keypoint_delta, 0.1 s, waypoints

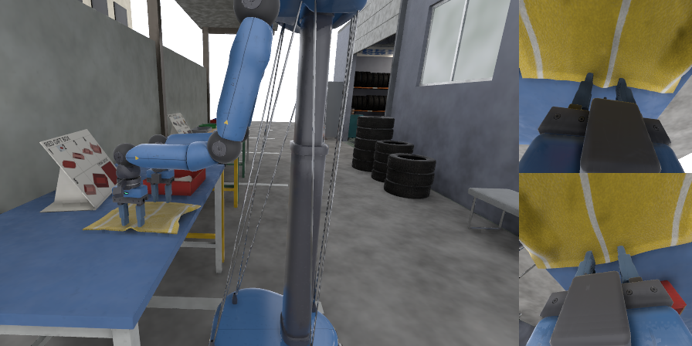R -384 403 1056, 0 100 0, -99 0 11, 44. L -406 402 839, 0 100 0, 99 0 -10, 44. Base. Camera 1232, 1 26 97, 100 -3 0

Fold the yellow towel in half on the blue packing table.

R500508500500501500500501500 L500508500500501500500500500 B500499500
